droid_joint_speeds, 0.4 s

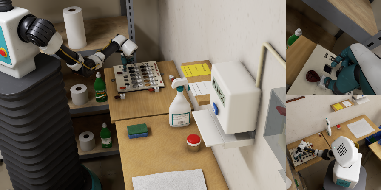R joints 31 3 66 34 -71 -46, 573 -162 864, -2 9 -100, 73 68 5, 16, tips 17 26 123, 15 70 126, 6 44 74, -10 40 65, -21 39 59. Torso joints 454. Base. Camera -986 -1447 2092, 65 49 -58, 57 -82 -5

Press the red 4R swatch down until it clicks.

[0.02, 0.00, -0.06, 0.01, 0.02, -0.02, 0.81, -0.003, -0.002, 0.001, 0.000, 0.000, 0.000, 0.000, 0.000, 0.000, 0.000, 0.000, 0.003, 0.000, 0.000, 0.000, -0.001, 0.000, 0.000, 0.000]
